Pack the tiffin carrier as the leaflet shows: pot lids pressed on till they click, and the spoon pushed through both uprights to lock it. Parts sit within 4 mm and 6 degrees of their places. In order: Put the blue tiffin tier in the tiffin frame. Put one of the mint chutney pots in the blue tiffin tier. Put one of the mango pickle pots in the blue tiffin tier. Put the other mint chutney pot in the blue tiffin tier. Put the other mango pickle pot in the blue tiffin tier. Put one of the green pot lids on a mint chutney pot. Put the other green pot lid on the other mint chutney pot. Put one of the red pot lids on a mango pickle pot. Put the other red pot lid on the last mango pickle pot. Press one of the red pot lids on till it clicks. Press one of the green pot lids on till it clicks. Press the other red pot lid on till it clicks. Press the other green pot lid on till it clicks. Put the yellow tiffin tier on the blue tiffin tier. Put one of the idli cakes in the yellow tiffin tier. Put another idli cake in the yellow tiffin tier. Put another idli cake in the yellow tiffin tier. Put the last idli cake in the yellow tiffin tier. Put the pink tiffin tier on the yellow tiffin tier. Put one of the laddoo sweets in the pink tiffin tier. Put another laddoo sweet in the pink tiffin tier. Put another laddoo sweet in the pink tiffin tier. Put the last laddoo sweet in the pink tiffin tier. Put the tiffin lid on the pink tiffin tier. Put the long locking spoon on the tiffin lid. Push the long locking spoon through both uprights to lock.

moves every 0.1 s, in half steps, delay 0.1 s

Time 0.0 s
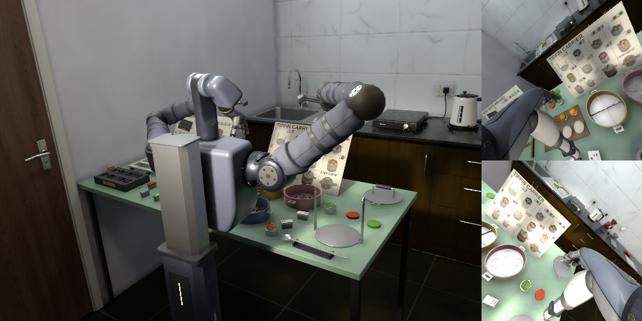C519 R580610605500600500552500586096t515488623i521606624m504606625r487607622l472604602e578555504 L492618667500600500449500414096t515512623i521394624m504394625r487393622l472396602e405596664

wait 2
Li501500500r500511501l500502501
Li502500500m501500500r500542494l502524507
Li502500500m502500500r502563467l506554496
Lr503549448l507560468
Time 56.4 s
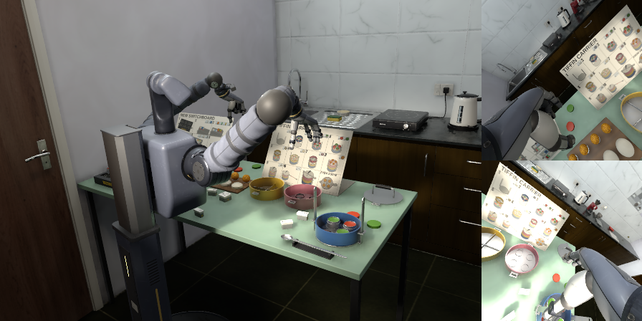C519 R552611606500600500573500568096t515488623i521606624m504606625r487607622l472604602e518555505 L488609714500600500427500432041t515491624i515415625m506456574r490460566l479461560e401598710

B541503560
B535502551
L499498497 B528502541
R500498496 L500498496 B520501529
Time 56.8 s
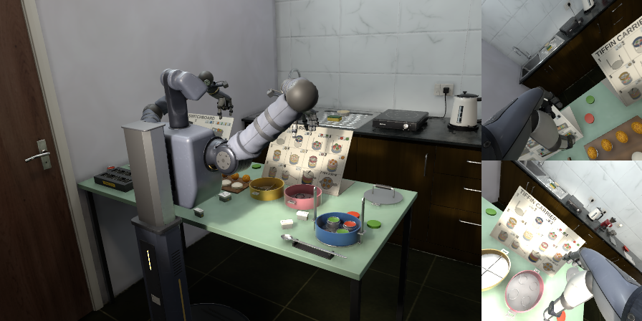C519 R556610641500600500560500580096t515488623i521606624m504606625r487607622l472604602e541555537 L474609736500600500440500420041t515491624i515415625m506456574r490460566l479461560e388598717

B512501516
R500498491 L503496495
hold
hold
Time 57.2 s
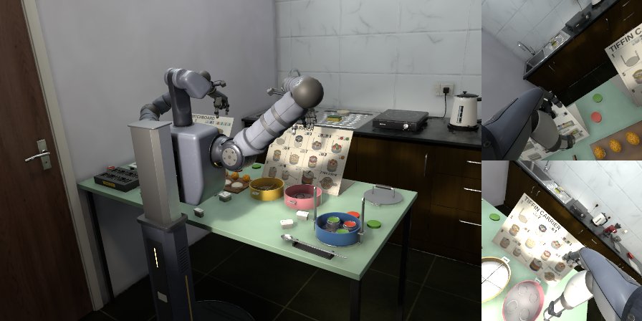C519 R556610649500600500557500582096t515488623i521606624m504606625r487607622l472604602e548555548 L471609741500600500443500418041t515491624i515415625m506456574r490460566l479461560e385598719

L498500499
hold
hold
hold
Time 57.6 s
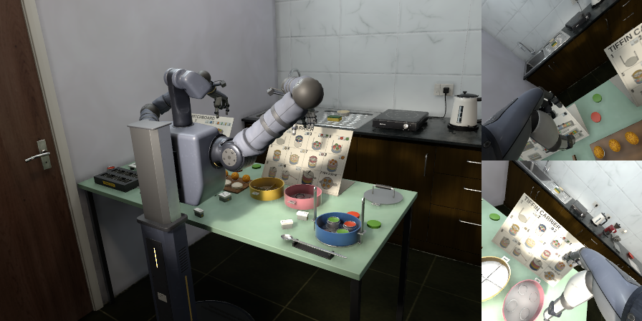C519 R556610649500600500557500582096t515488623i521606624m504606625r487607622l472604602e548555547 L471609741500600500443500418041t515491624i515415625m506456574r490460566l479461560e385598719

hold
L479508503500490500500 B500500500
L456518508501480498500
L434526513502472496500
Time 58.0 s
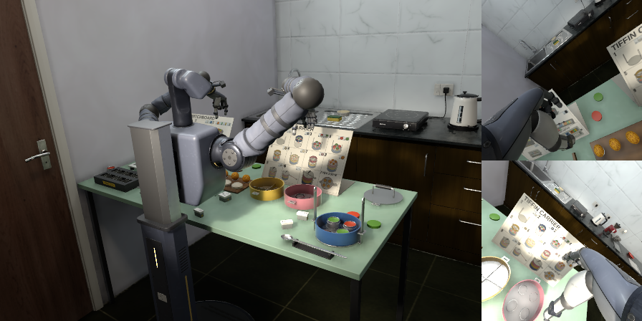C519 R556610648500600500557500582096t515488623i521606624m504606625r487607622l472604602e548555548 L468610741500600500447500415041t515491624i515415625m506456574r490460566l479461560e384598719

L420530516504466497500
L414532515503462499500
L414532515501462498500
L414534515501462498500
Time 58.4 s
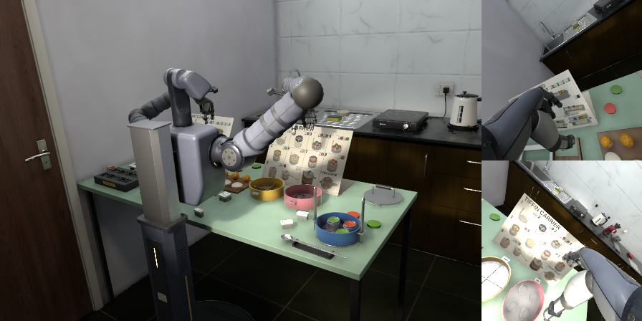C519 R556610649500600500557500582096t515488623i521606624m504606625r487607622l472604602e548555548 L451617745502600502470503404041t515491624i515415625m506456574r490460566l479461560e371602716

L414534515503462499500
L414534515503460499500
L415534518501460498500
L415534518501462498500
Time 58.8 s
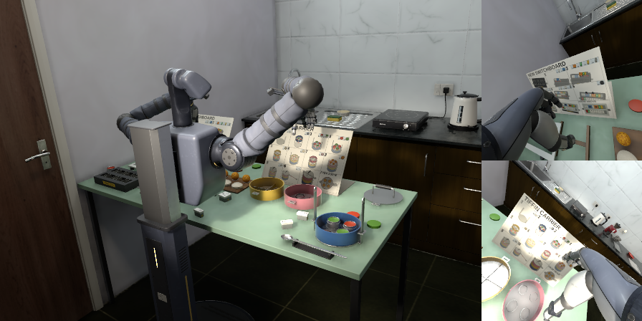C519 R556610649500600500557500582096t515488623i521606624m504606625r487607622l472604602e548555548 L433624748503600505499505400041t515491624i515415625m506456574r490460566l479461560e358606710

L415534516504462497500
L415534516504462497500
L414534515501462498500
L414532515501462498500
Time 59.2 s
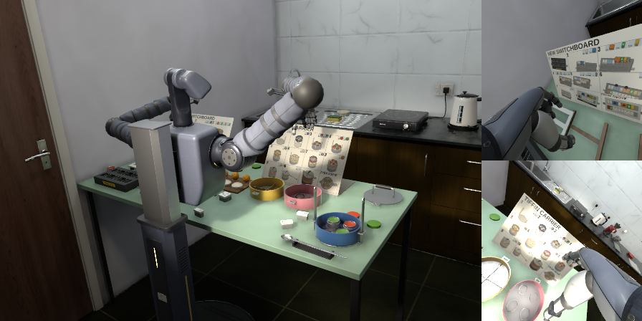C519 R556610649500600500557500582096t515488623i521606624m504606625r487607622l472604602e548555548 L414632752504600507528506404041t515491624i515415625m506456574r490460566l479461560e346608702

L415532516503462499500
L415534516503462499500
L415534516504462497500
L415534516504462497500
